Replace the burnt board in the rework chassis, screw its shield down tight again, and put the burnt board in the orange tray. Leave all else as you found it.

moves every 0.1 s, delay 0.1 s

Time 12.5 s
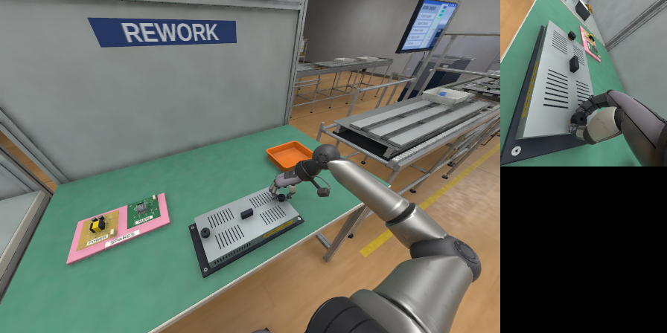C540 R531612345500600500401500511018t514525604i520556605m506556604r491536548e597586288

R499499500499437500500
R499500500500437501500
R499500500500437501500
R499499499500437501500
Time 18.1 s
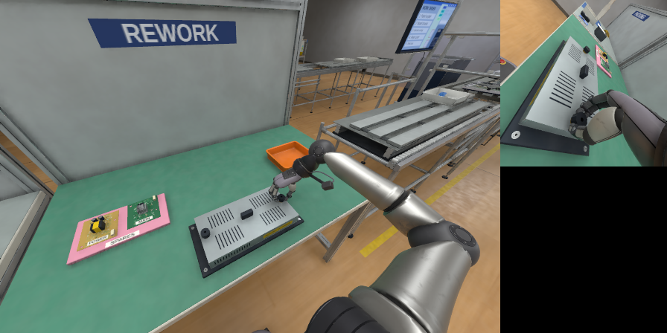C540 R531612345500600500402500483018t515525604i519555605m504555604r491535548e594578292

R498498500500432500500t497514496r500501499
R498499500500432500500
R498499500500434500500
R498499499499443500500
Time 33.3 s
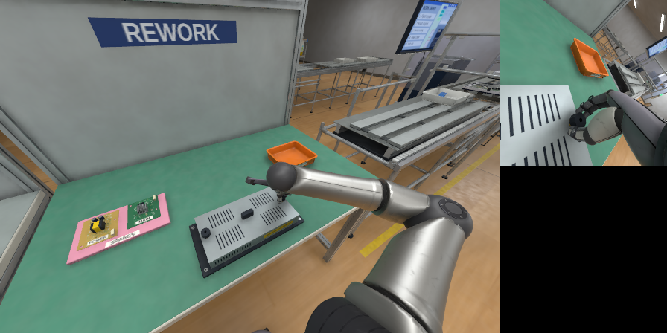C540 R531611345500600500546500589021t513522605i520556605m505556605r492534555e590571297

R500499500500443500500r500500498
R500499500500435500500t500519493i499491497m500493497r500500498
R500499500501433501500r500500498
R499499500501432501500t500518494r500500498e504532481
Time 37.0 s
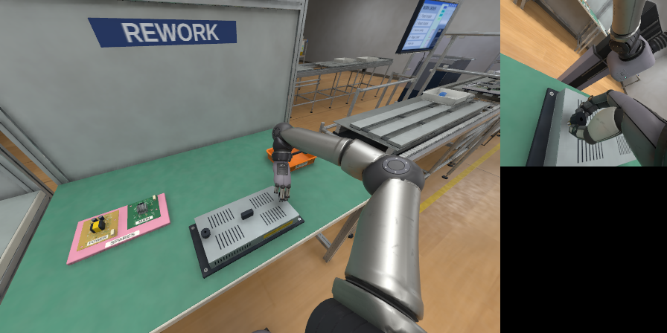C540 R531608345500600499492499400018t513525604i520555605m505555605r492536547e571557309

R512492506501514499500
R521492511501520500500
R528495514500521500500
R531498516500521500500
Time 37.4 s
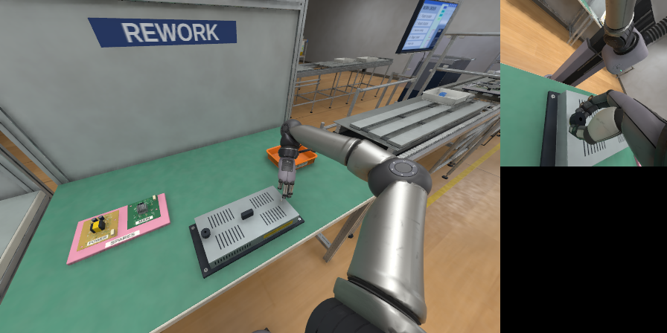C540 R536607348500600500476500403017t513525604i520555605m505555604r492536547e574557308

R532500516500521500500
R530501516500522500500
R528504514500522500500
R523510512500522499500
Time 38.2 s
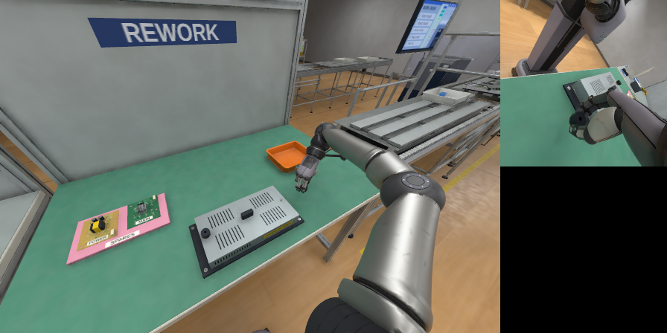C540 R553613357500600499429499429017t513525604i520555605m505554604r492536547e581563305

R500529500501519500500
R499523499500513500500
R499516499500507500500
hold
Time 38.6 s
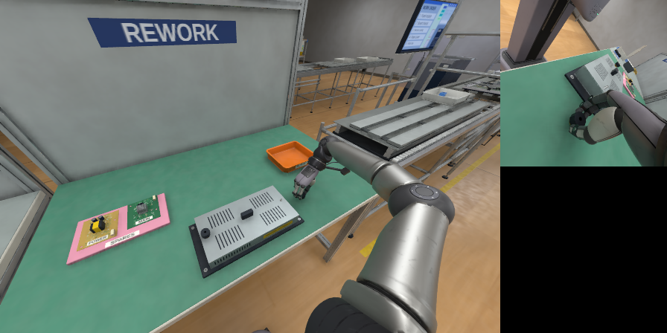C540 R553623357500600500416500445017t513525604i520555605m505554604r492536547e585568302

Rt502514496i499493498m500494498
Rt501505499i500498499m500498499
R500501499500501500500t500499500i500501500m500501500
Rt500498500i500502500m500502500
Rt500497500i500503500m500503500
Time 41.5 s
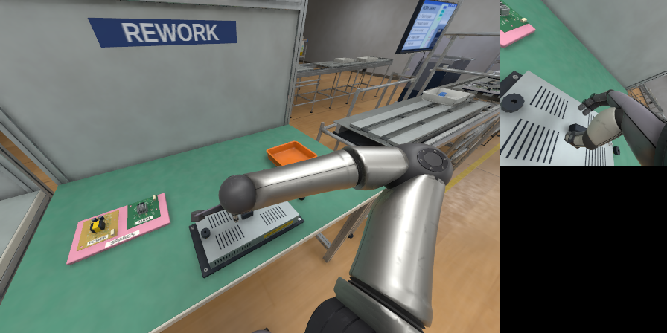C540 R491602323501600499495501600041t512512605i520566605m505567606r492534555e566544306

R455501474501533501500e418480499
R468501481500523501500e444491495
R483500490500513500500e471497497
hold
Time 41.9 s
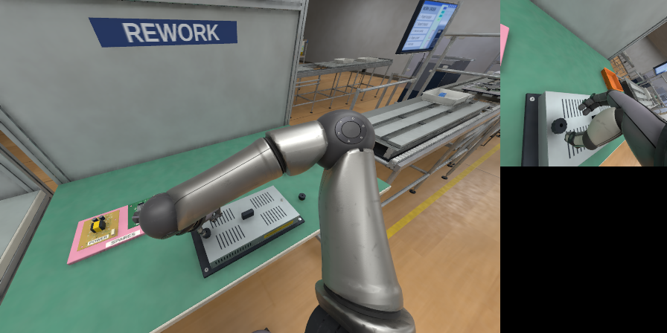C540 R475602314500600500538500592041t512512605i520566605m505567606r492534555e536534306

hold
hold
hold
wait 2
R500509500
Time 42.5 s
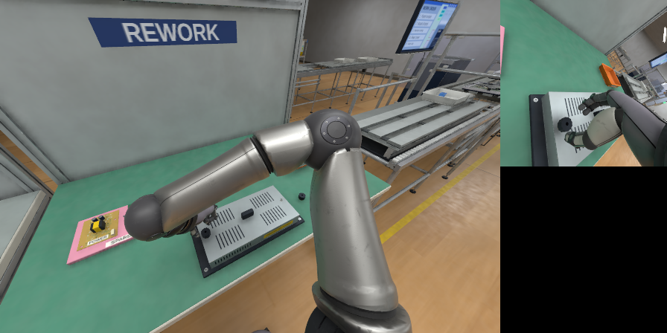C540 R473602313500600500543500590041t512512605i520566605m505567606r492534555e532533306

R499519500t500504500i500496500m500495500
R499526500t501506499i500498500m500497499
R499525499t500503500i500497500m500497500
R500516499t500505499i500498500m500498499
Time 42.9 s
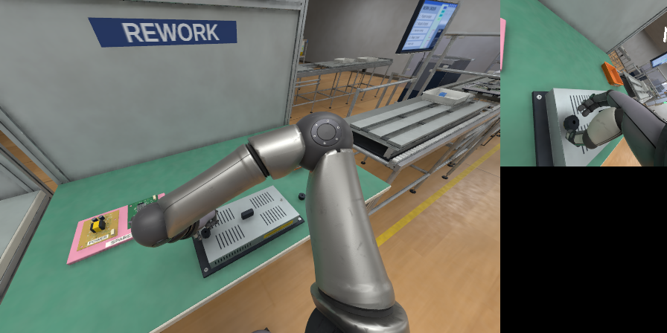C540 R473609313500600500543500590035t513516604i520564605m505564605r492534555e530535307

Rt501510498i500495499m500495499r500500498
Rt500503500i500499500m500498500r500501500
Ri500497501m500497501r500500501
Rt500496501i500490501m500490501r500500501
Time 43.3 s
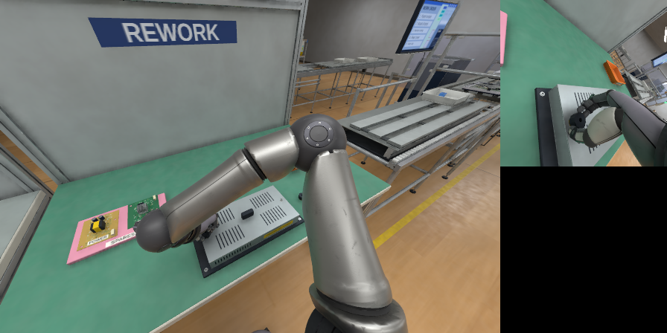C540 R473612313500600500543500590027t513521604i520561605m505560605r492534555e529536308

Rt500499500i500497500m500498500
Rt500508499i500497499m500497499r500500499
Rt501516497i499496498m500496498r500500497
Rt501519495i499493498m500493497
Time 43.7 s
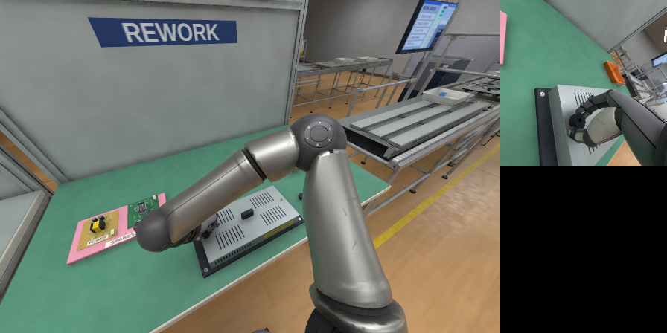C540 R473612313500600500543500591022t513522604i520556605m505556605r492534555e529536308

R499500500500499500500
R500500500500493500500t502517495i499492498m500494498r500500498e506503503
R500500500500485500500r500500498
R500500500500477500500r500500498
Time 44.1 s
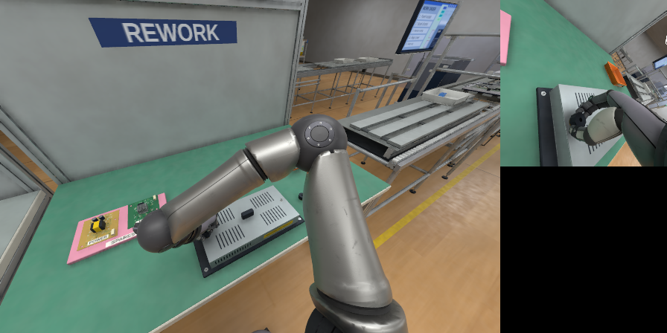C540 R473612313500600500538500592018t513524604i519555605m505554604r492534552e529536308

R500499500500470500500r500500498
R500500500500459500500e538507505
R499500501500448500500r500500498
R499500500500440501500
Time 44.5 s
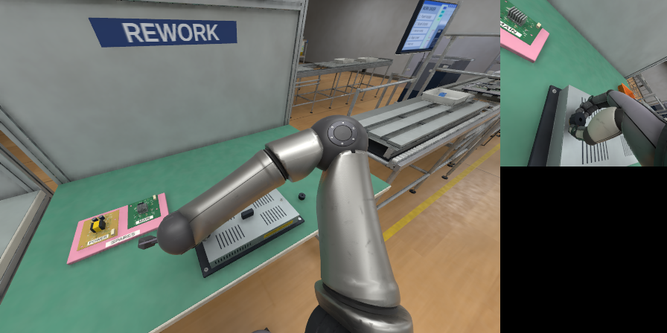C540 R473612313500600500499500600018t513524604i519555605m505554605r492534550e538537309

R499500500500437501500
R499500500500437500500t500517495r500501499e560531501
R500500500500438500500
R499500500500441500500
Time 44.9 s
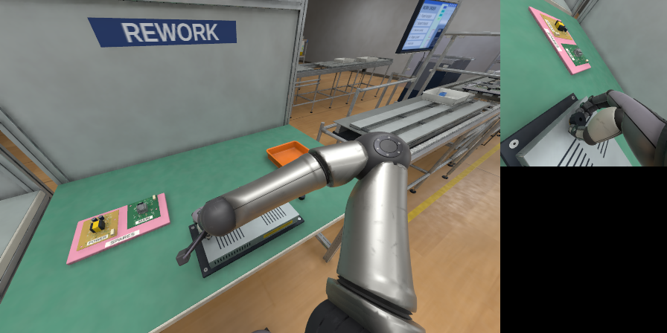C540 R472612313500600499430501571018t513524604i520555605m505554605r492534548e558545310

R499500499500444501500
R499500500501446501500t500516495r500501499e513525504
R499500500501447501500
R499500500501446500500e495527513
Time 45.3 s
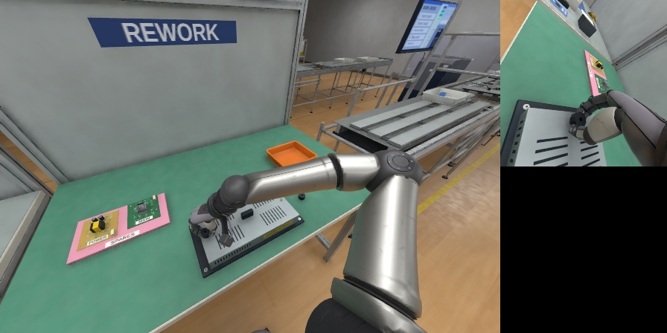C540 R472612313500600500401500511018t513524604i520556605m505555605r492535547e568554310

R499500499500443500500
R499500499500439500500
R499500499500437500500
R499500499500436500500e457511518
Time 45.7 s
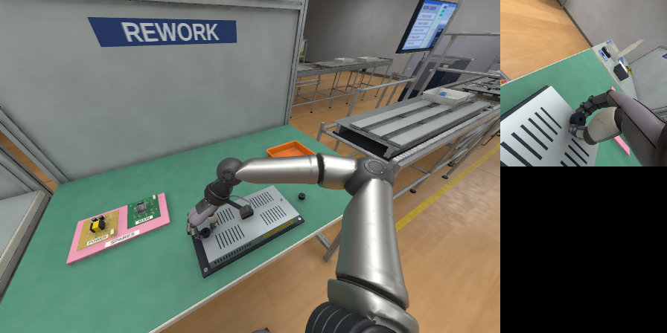C540 R473612313500600500416500445018t513525604i520556605m505555605r492536547e564561315

R500500499500436500500
R500500499500436500500
R500500499500436500500
R500500498500437499500e449502505
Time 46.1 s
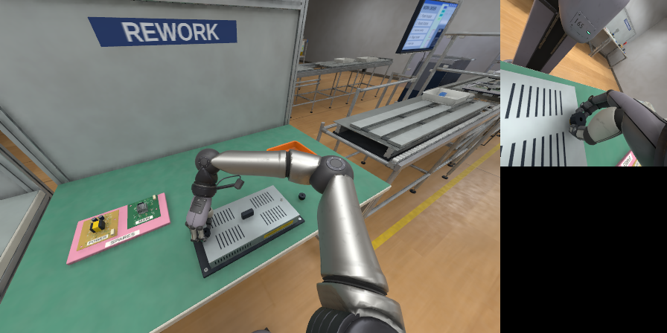C540 R473611313499600500479500402018t513525604i520556605m505555605r492536547e549564320

R500500498500437499500
R500500499501440500500e457485495
R500500499501450500500e465475491
R501500499501463500500t500510497i500495498m500495498e475472489
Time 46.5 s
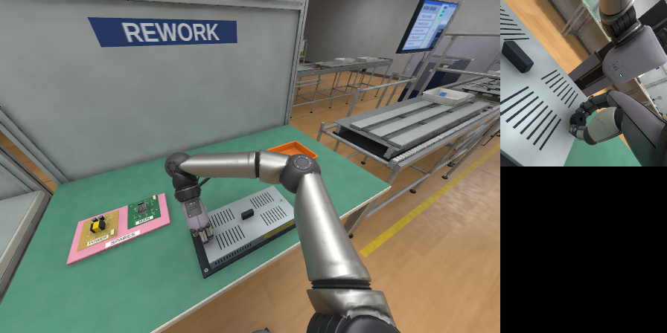C540 R473612313499600499552500414018t512525604i520556605m505555605r492536547e532564321

R501500499501478499500t500502500i500499500m500499500
Rt500499500i500501500m500501500e493489495
Rt500498500i500503500m500503500
Rt500497500i500504500m500504500
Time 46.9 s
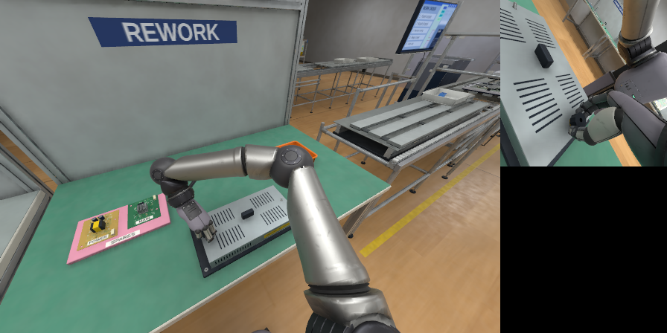C540 R473612313500600500572500431021t512522605i520556605m505556605r492536547e525556318

Rt500495500i500506500m500506500r500500501
Rt500495500r500499504
hold
Rr500499505
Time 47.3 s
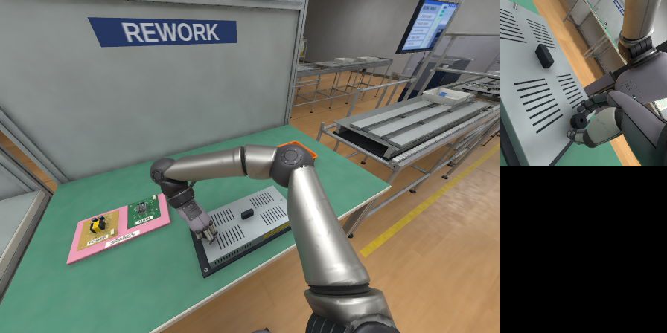C540 R473612313500600500572500431032t512517605i520562605m505562605r492535549e525556318

Rr500499504e502510504
Rt501500500r500499504e503520507
Re504525508
R500500499500502500500e503524507
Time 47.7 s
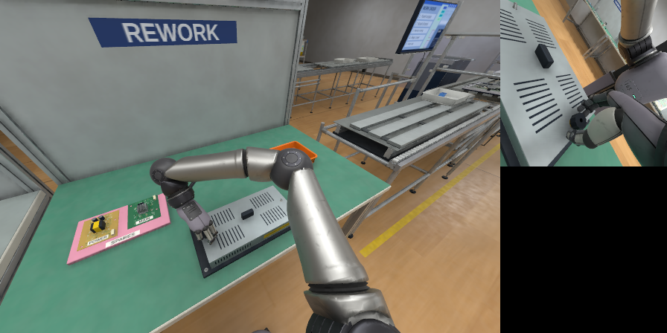C540 R473612313500600500572500431033t512516604i520562605m505562605r492534554e525559319

R500500499500512500500e507512504
R500500499500525500500
R500499499500543500500
R500499499500556500500
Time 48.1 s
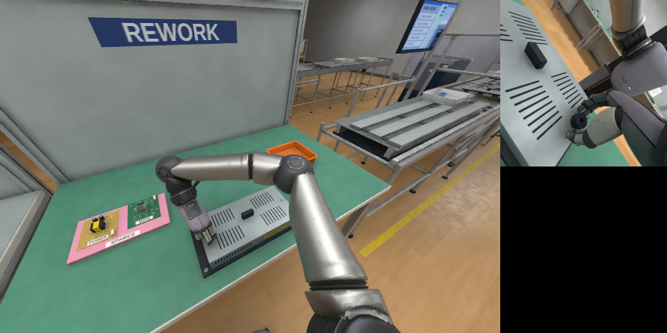C540 R473612313500600500558500418033t513516604i520562605m505562605r492534555e528564321

R500499499500564500500e546502501
R500499500500567500500
R500499499500568501500
R500499499500568501500
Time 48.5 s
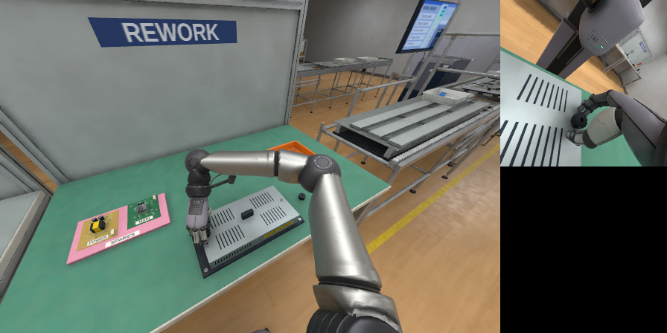C540 R473612313501600501484501401033t513516604i520562605m505562605r492534555e542564321

R499499499500568501500e555494484
R499499499499567501500
R499499499499565501500
R499498498500562501500e530483481
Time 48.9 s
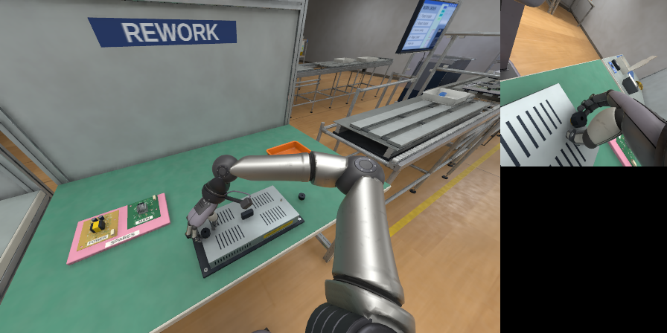C540 R473612313501600501416501445033t513516605i520562605m505562605r492534555e561562316

R499498498500558501500
R499498498500555501500
R499499499499553501500e498473489
R499499499500553501500
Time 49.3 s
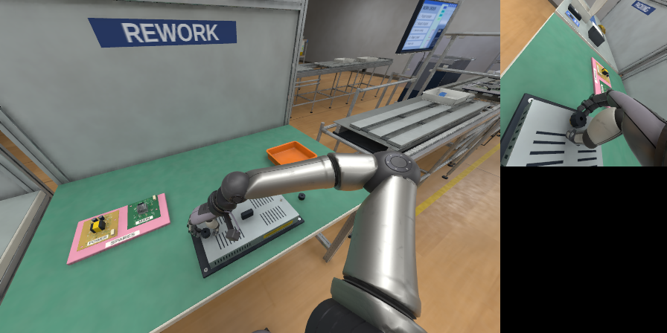C540 R473612313501600500401501512033t513516604i520562605m505562605r492534555e568554310

R499499499500554500500
R499499500500558500500
R498499500500563501500
R498499500501566501500
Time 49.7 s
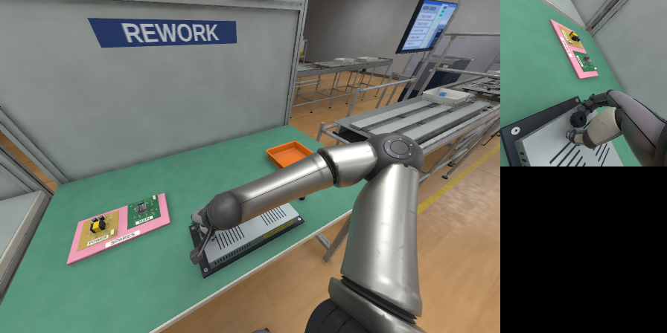C540 R473612313501600499430501572033t513516604i520562605m505562605r492534555e561544308

R498499500501568500500
R499499499501561500500
R499500499501550500500t500501500e452490494
R500500498500533500500t500509500i500491500m500491500
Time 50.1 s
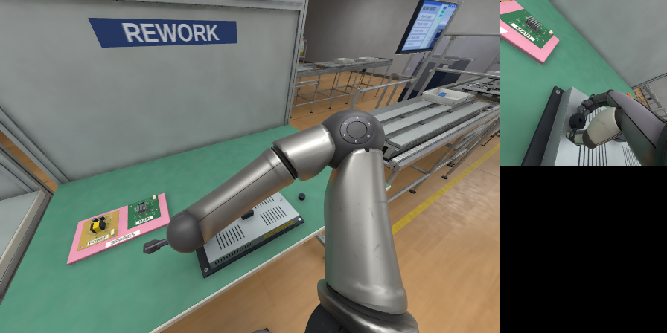C540 R473612313500600500501500600033t513516604i520562605m505562605r492534555e540534306

R500500499500518500500t500512500i500488500m500489500
R500499499500500500500t500508500i500491500m500492500
R499499499500483500500t500504498i500501499m500501499
R500500500500465500500t501510496i499499498m500499498r500500498e533507505
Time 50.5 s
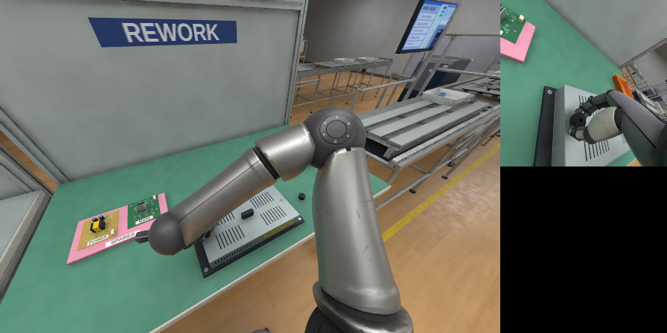C540 R473612313500600500519500598020t513522605i520555606m505554606r492534555e533533305

R500500500500449500500t501516494i499495497m500496497
R500499500500438500500t501515496r500500497
R500499500500433500500t500515496i499494499m500494498e567529506
R500499500500434500500r500500498
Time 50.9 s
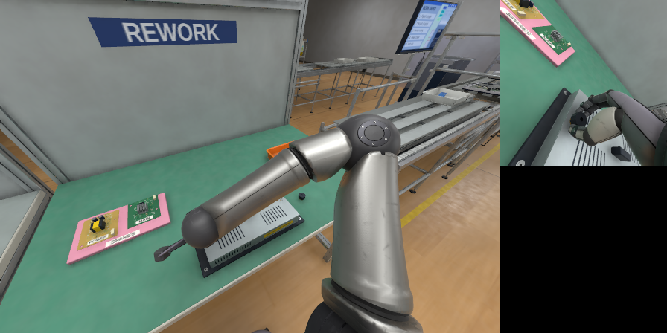C540 R473612313500600499459501591018t514524604i520555604m505555604r492534553e547536307

R500499500500439500500r500500498e546523498
R499499500500444501500i499493498r500500498
R499499500500448501500
R499499500500450502500m500493498r500500498
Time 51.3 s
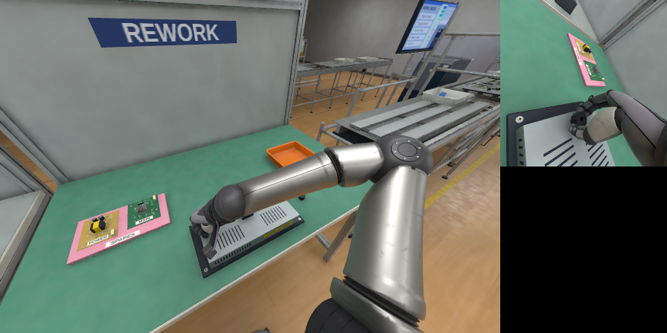C540 R473612313501600499408501540018t513525604i520556605m505556604r492534550e564545307

R499499500500451501500
R499499500501448501500
R499499500500445501500r500501499
R499499500500440501500
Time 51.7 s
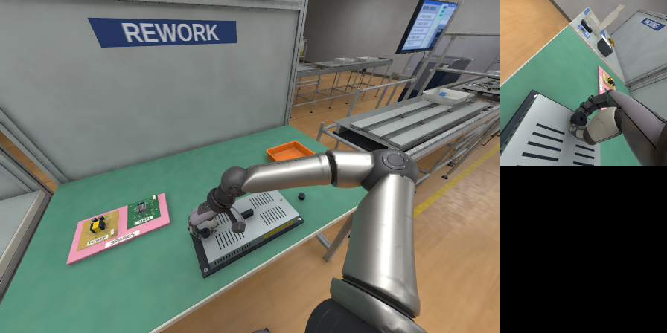C540 R473612313501600500402501480018t513525604i520556605m505556605r492534549e567553311

R499499499500435500500e465520521
R499499499500432500500
R499499499500431500500t499513496r500501499
R499499499500432501500
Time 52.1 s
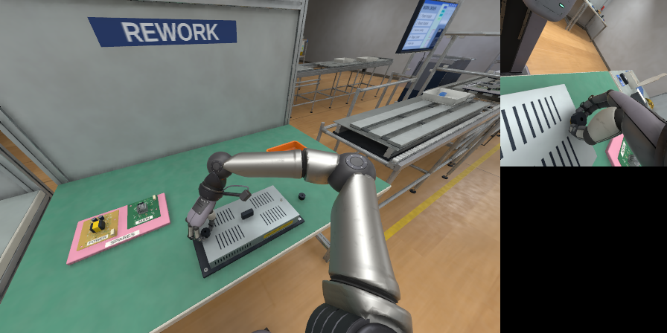C540 R473612313501600500445501417018t513525604i520556605m505556605r492535548e557560317

R500499498500432501500
R500499499500432500500e447503504
R500499499500432499500
R500499498501441499500e458490495
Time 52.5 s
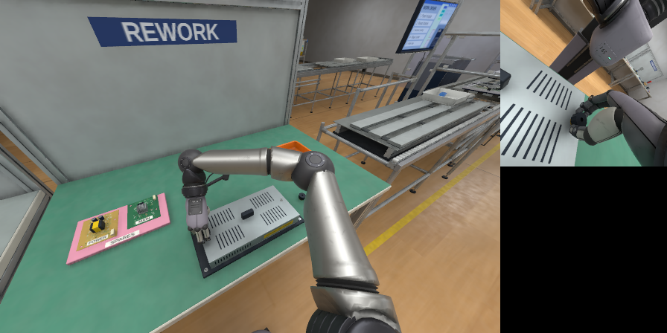C540 R473612313499600500525500403018t512525604i520555605m505556605r492536547e538562321

R500499498501453499500t501512497i499495499m500494498e469480491
R500499499501471500500t500505499i500498500m500497499
R500499499500485500500t499500500i500501500m500501500e490486494
Rt500499500i500502500m500502500
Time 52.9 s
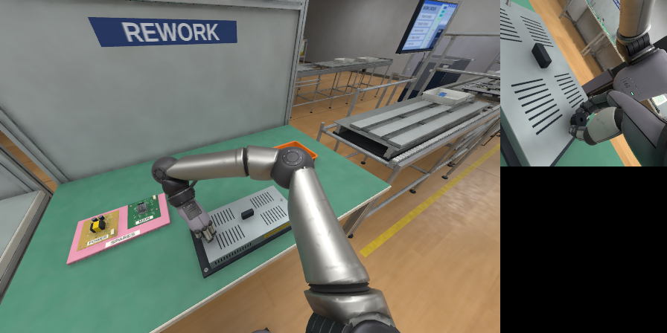C540 R473612313500600500570500429019t512524604i520555605m505556605r492536547e526558319

Rt500498500i500503500m500504500
Rt500497500i500504500m500504500
Rt500494500i500504500m500505500r500499503
R500499499m500503500r500498505
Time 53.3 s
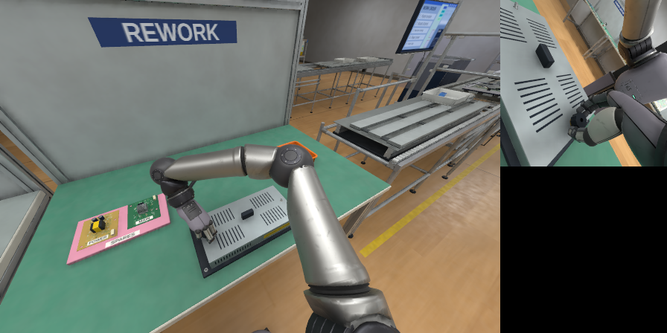C540 R473612313500600499572500431026t512521604i520559605m505560605r492536547e525556318

Ri500502500r500498505
Rr500499505
Re502508503
Rr500500503e503517506
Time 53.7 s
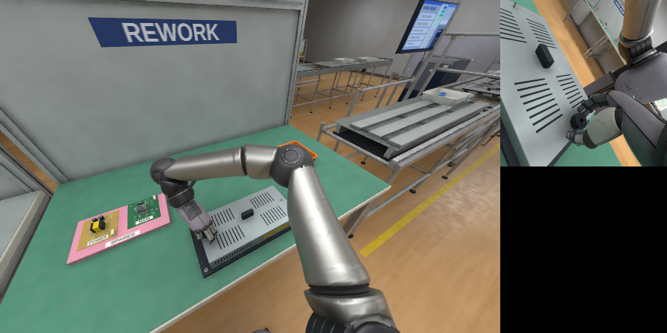C540 R473612313500600500572500431033t512516604i520562605m505562605r492533553e525556318

Re504525508
R500500499500501500500e504524507
R500499499500511500500
R500499499500524500500
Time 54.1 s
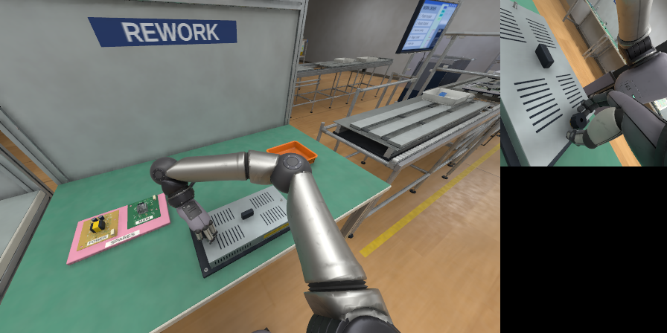C540 R473612313500600499571500430033t512516604i520562605m505562605r492533556e526563320

R500499499501541500500
R500499499500555500500
R500499499500564500500e545501501
R500499499499567500500
